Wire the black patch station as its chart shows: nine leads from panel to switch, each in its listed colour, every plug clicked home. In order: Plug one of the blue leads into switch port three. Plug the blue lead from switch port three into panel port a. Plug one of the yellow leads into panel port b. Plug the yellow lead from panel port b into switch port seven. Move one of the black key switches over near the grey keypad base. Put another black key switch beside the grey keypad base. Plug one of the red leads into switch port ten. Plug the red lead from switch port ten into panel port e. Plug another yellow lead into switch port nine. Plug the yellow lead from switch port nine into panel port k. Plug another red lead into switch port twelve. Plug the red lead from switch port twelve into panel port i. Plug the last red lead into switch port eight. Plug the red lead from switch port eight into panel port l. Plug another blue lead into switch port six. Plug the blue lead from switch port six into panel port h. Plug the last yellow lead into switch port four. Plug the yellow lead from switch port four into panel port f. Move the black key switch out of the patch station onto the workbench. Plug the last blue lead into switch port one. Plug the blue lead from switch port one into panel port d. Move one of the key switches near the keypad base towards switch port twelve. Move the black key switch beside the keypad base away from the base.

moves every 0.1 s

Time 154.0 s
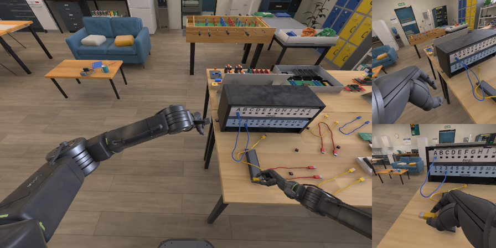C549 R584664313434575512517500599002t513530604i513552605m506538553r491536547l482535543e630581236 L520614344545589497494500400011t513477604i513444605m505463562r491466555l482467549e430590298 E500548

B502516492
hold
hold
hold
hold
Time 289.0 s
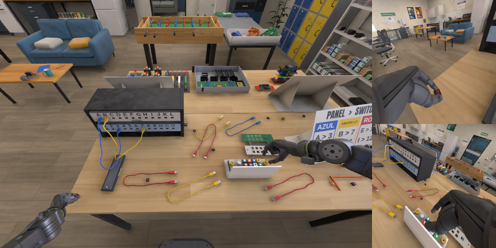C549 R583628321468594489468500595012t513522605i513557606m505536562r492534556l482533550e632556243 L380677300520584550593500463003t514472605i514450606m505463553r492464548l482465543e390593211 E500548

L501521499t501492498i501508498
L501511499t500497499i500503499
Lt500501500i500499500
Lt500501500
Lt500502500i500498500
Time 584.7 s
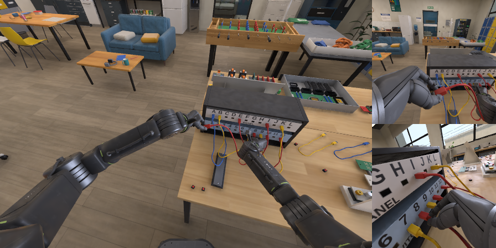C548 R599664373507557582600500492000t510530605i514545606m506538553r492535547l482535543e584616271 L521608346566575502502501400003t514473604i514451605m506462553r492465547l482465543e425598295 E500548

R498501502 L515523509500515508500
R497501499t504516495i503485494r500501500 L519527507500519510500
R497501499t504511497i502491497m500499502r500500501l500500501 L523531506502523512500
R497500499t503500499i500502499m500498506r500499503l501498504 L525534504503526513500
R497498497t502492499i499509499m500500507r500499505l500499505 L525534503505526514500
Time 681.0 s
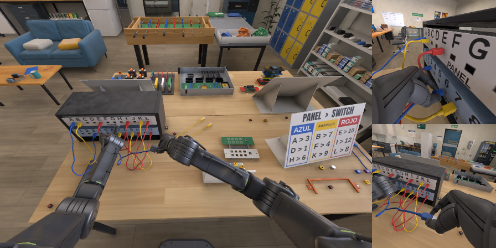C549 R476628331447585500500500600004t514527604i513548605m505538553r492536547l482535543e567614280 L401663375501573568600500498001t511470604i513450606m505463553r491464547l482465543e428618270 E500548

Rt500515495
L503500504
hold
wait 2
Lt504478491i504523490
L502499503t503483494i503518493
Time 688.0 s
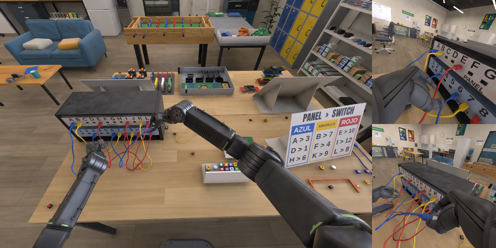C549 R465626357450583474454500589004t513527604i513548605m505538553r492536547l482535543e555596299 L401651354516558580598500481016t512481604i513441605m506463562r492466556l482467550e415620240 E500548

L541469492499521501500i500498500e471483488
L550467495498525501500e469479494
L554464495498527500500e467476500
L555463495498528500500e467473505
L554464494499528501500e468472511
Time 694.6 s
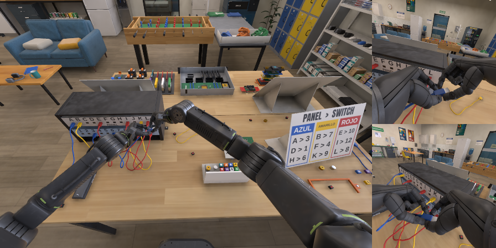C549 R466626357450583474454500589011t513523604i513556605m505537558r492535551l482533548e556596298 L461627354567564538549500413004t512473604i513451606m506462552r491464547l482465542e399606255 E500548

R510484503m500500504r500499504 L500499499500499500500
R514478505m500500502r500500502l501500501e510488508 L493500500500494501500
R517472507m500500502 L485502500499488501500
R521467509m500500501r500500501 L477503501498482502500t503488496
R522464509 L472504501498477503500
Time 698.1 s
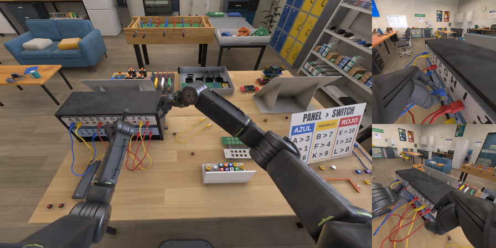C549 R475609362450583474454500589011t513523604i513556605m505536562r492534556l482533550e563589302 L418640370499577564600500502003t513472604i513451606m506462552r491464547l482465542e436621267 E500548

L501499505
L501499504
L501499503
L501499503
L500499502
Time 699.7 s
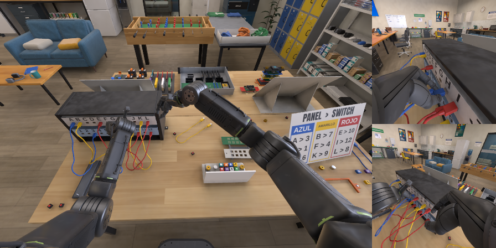C549 R475609362450583474454500589011t513523604i513556605m505536562r492534556l482533550e563588303 L418641374499576565600500501003t513472604i514451606m506462553r491464547l482465543e437619271 E500548

hold
L502499503m500500499
L502500504
hold
hold
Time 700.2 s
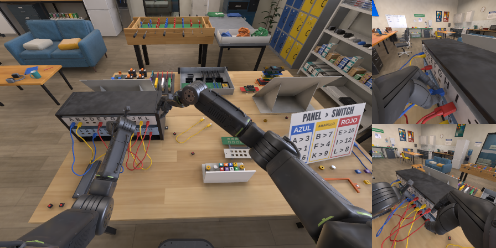C549 R475609362450583475454500589011t513523604i513556605m505536562r492534556l482533550e563589303 L418641375499576565600500501002t512471604i513451606m506462552r491464547l481465543e437619272 E500548

hold
L502500503
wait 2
Lt505483494i503519492l500500499
L502500502t505488496i503515494
Lt505492498i500512496
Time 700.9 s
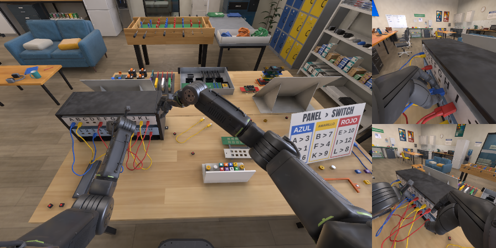C549 R475609362450583475454500589011t513523604i513556605m505536562r492534556l482533550e563588303 L418641375499576565600500502003t512471604i517450606m506462552r491464547l481465542e438619272 E500548

Lt504494499i496510496
L502499501t504495499i499508497m500501501r500500501l501500501
Lt502496499i500506498m500501502r500500502l501501502
L502499498t501497499i500505499m500501503r500501503
Lm500500504r500501503l501501502
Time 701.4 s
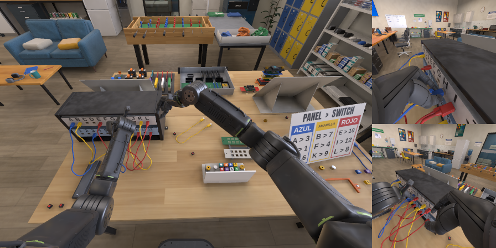C549 R475609362450583474454500589011t513523604i513556605m505536562r492534556l482533550e563588303 L418641375499576565600500501004t513473604i513450606m506463555r491465549l482466544e437619272 E500548

Lt501498499i501504499l500501502
Lt500498500m499500503r500500502l500501502
L501500498r500500502l500500502
Li500504499m500500502
Lr500501502l501500502
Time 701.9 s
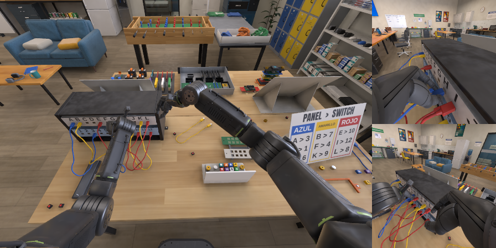C549 R475609362450583474454500589011t513523604i513556605m505536562r492534556l482533550e563589302 L418641375499576565600500501004t514473605i513449606m505463559r491465552l482466547e437619271 E500548

Lt500498499m500500502
hold
L501499498
L501499496501501500500t499499500
L501500495503502500500
L501500493504502500500
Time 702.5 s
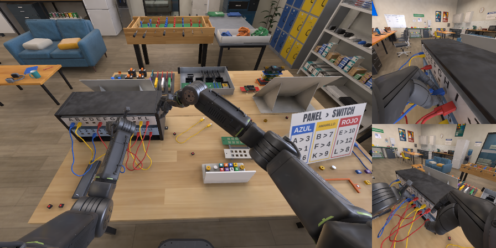C549 R475610362450583474454500589011t513523604i513556605m505536562r492534556l482533550e563588302 L418641374500576566600500500005t513474605i513449606m505463560r491466553l482467548e437620270 E500548

L501501491506503500500
L501501490507504500500
L501501489508505500500
L501501488508505500500e490505482
L501501489507504500500t500498499
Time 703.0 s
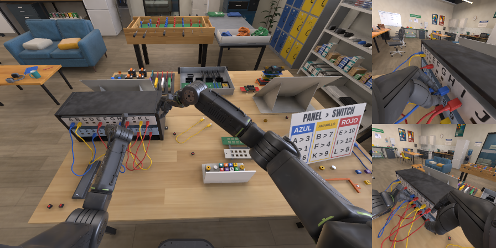C549 R475609362450583474454500589011t513523604i513556605m505536562r492534556l482533550e563588302 L419642371504569573600500494003t513473605i513451606m505463560r491466553l482467548e434623262 E500548

Lt500498499
L500500496
L500499499501501500500i500501500
L501499499
Lt500497500i501504500m500500502r500500502l500500502
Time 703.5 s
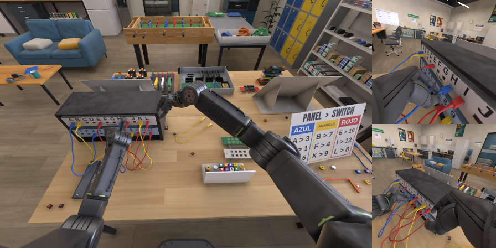C549 R475610362450583474454500589011t513523604i513556605m505536562r492534556l482533550e563589302 L419642369506566575600500492000t513471604i514453605m505463560r491466553l482467548e432623259 E500548

L501499498501500500500i500501500
L500499498504502499500t500497501i500499500
L500500499508505499500t500496500
L500500501509505499500t500495500
L500500504507504499500t500497500i500501500
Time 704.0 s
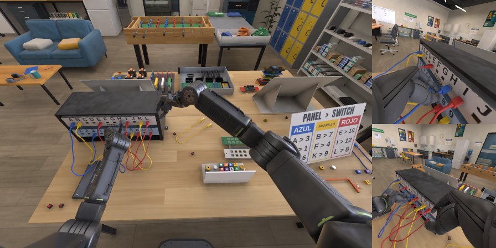C549 R475610362450583474454500589011t513523604i513556605m505536562r492534556l482533550e563589303 L419642369510560579599500487000t512469605i513452606m505463562r491466555l482467550e431624256 E500548

L500500506t501495498i501507498m500500499r500500499l500500499
L500500508t501492497i501510497m500500497r500500497l500500498
L502499508t502490497i502510497
L503499510t502488496i502511496m500500497l501500498
L504499512t502487496i502511496m500500497r500500498l501499498
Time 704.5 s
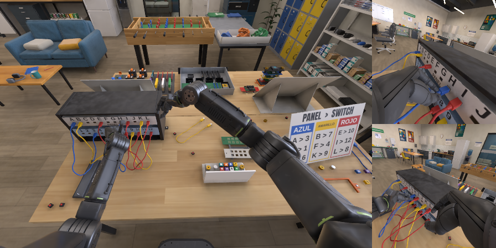C548 R475609363450583475454499589011t513523604i513556605m505536562r492534556l482533550e563589304 L419642372512558581599500486000t512469605i514454606m505463559r492466553l482467548e432624259 E500548

L504500513t502486495i502512495r500500498
L505500514i502513495m500500497r500500498l500500498
L505500515r500500498l500500498
L505500516m500500498r500500498
Lm500500498r500499498l500500498
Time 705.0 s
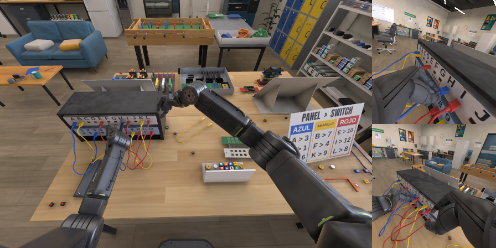C548 R475609363450583475454499589011t513523604i513556605m505536562r492534556l482533550e563589306 L419642375511558581599500487000t511468605i514454605m505463555r492466550l482466545e433623263 E500548

hold
L502502505499500500500 B500500500
Lm500499498r500499499l500499499
hold
L502502505
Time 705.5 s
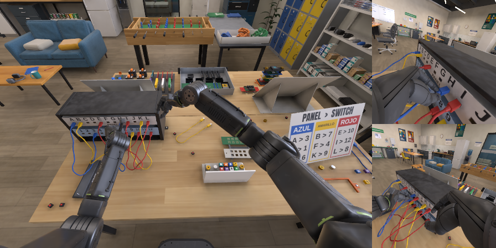C548 R475610363450583475454500589011t513523604i513556605m505536562r492534556l482533550e563589304 L418642373510559580599500487000t512469605i514454605m505462553r492465548l482465543e432624260 E500548

hold
L502502505r500499499
L502501504
L502501503
L502501502
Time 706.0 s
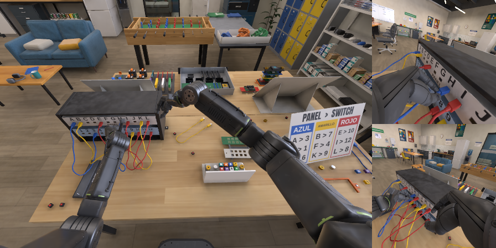C549 R475610363450583475454500589011t513523604i513556605m505536562r492534556l482533550e563589304 L418642373511559580599500487000t512469605i514454605m505462552r492464547l482465543e432624260 E500548

L502501501
L501500500
L501500499
L501499498
L501499498501501500500
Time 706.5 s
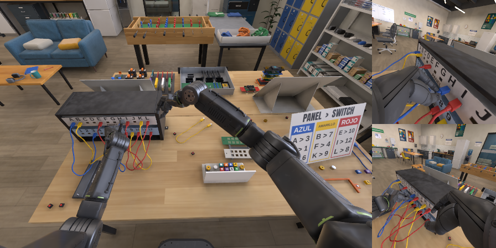C549 R475610362450583474454500589011t513523604i513556605m505536562r492534556l482533550e563588303 L418642372511559580599499487000t512469605i514454605m505462552r492464547l482465543e432624258 E500548

hold
L501498499502502501500t501487496i502512496m500501501
Lt501494498i501505498m500500502r500501502l500500501
Lt501504499i500495499m500500505r500502505l500501503
L501499499t500509500i499491500m500501508l500501504
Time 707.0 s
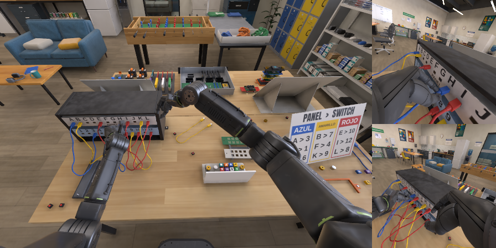C549 R475610362450583474454500589011t513523604i513556605m505536562r492534556l482533550e563589303 L418642372512557581599500485001t513471604i514452605m505462556r492466550l481466545e432624257 E500548

Lt500509500i499490500
Lr500500502
Lt500502500i500497500m500500502l500500501
Lr500500503l501501503
L501498498i500501500
L500497495
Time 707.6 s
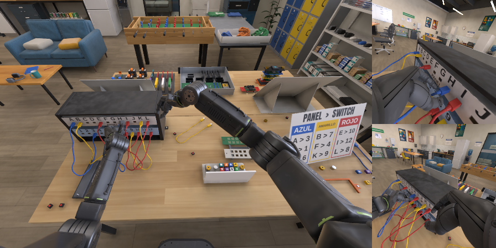C549 R475610362450583474454500589011t513523604i513556605m505536562r492534556l482533550e563589302 L418642371512557581599500485012t513478605i513443605m505463562r492466555l482467549e432624257 E500548

L500494492
L499491487
L498487482
L497483477
L497480471e488501478
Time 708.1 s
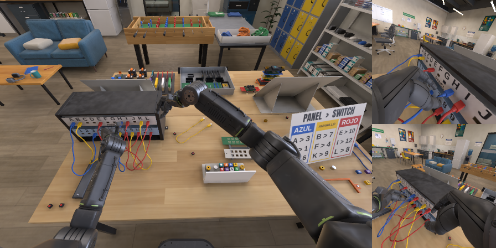C549 R475610362450583474454500589011t513523604i513556605m505536562r492534556l482533550e563589302 L417638366512557581599501485012t513478605i513444605m505463562r492466555l482467550e430625252 E500548

L496476466e485500474
L498473463500502500500
L505472464500507500500
L513471465500512500500
L518470466500516500500
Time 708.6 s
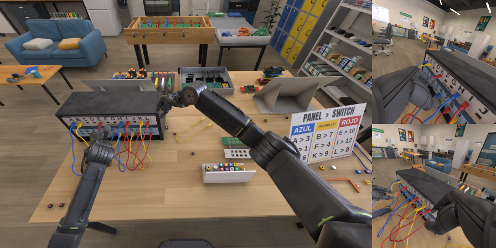C549 R475610362450583474454500589011t513523604i513556605m505536562r492534556l482533550e563589303 L418627351517557580598500479012t513478605i513444605m505463562r492466555l482467550e422624239 E500548

L520469466500517500500e471487471
L519471468500516500500e471485475
L518475471500514500500e474485478
L516478476500512500500
L513483481500510500500
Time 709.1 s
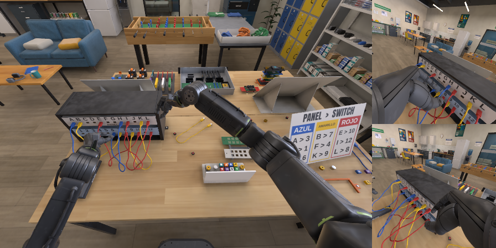C549 R475610362450583474454500589011t513523604i513556605m505536562r492534556l482533550e563589303 L426615338534558574591501458012t513478605i513444605m505463562r492466555l482467550e411618228 E500548

L508489488
hold
hold
hold
hold
B502497494
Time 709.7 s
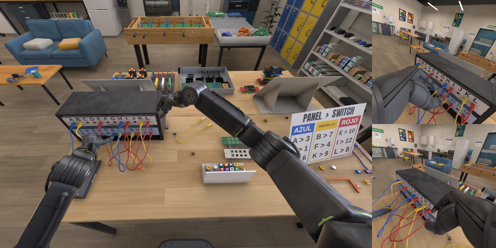C549 R475610362450583474454500589011t513523604i513556605m505536562r492534556l482533550e563589303 L428612335538558572588500453012t513478605i513444605m505463562r492466555l482467550e409616226 E500548

B506491481
B510483465
B514476450
B517470440
B519466433
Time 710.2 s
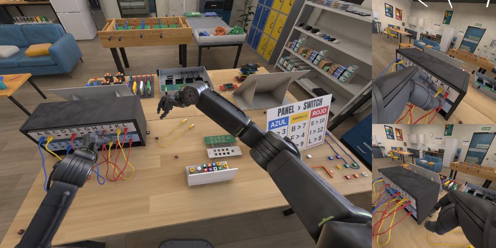C549 R476610363450583474454500589011t513523604i513556605m505536562r492534556l482533550e565589303 L429612335538558572588500453012t513478605i513444605m505463562r492466555l482467550e410617227 E500548

B520465430
B519466430
B518469436
L499499497 B515473445
B512479457
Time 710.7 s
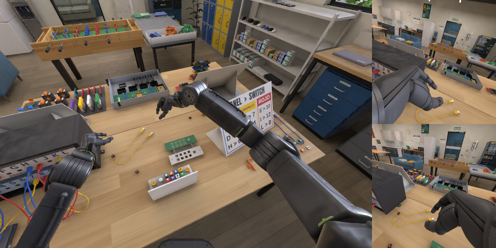C549 R475610362450583474454500589011t513523604i513556605m505536562r492534556l482533550e562589302 L428612334538558572588501453012t513478605i513444605m505463562r492466555l482467550e408616225 E500548

B508486471
B504494487
hold
hold
hold
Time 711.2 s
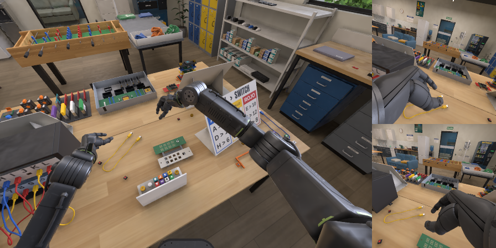C549 R475609362450583474454500589011t513523604i513556605m505536562r492534556l482533550e563589303 L428612335538558572588500453012t513478605i513444605m505463562r492466555l482467550e409616225 E500548

hold
hold
hold
hold
hold
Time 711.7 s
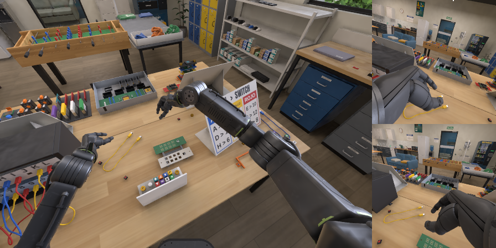C549 R475610362450583474454500589011t513523604i513556605m505536562r492534556l482533550e563589303 L428612335538558572588500453012t513478605i513444605m505463562r492466555l482467550e408617225 E500548

hold
R501504499e499504500 L501504499e500505502
R502512499e499512500 L502512499e500513502
R502521499e499521500 L502521499e501521501
R501527499e499526500 L501527499e501526500
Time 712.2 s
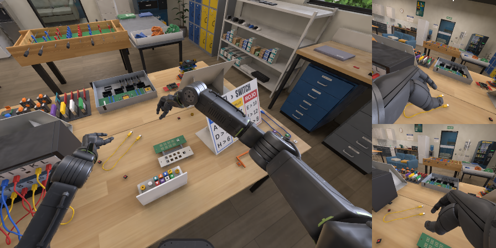C549 R475610362450583474454500589011t513523604i513556605m505536562r492534556l482533550e563589303 L428613335538558572588500453012t513478605i513444605m505463562r492466555l482467550e409617226 E500548

R501528499e499527500 L500528499e501527500
R501525499e499526500 L500525499e500526502
R501517499e499520501 L501517499e499522503
hold
hold
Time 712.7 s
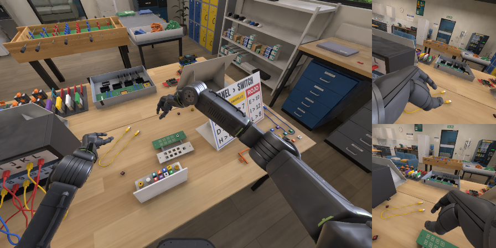C549 R475610362450583474454500589011t513523604i513556605m505536562r492534556l482533550e563589303 L428613335538558572588500453012t513478605i513444605m505463562r492466555l482467550e409617226 E500548

hold
hold
hold
hold
R516498494500502500500t500496500i500504500 L500508506499500500500t500504500i500496500
R531497489499504501500 L499517514
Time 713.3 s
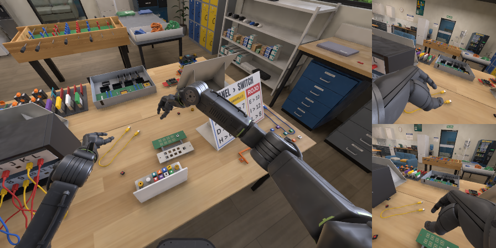C549 R478609362450583475455500589014t513521604i513558605m505536562r492534556l482533550e564589303 L428614336538558572588500453014t512479605i513442605m505463562r492466555l482467550e409617226 E500548

R543496486499506501500 L499527522498500501500
R548496484499507501500 L499533526498501501500
R555494482499508501500 L498540532497501502500e508506524
R562494479499509502500 L497546537497501502500e509506530
R568494477499509502500 L496549541497500502500e512506534
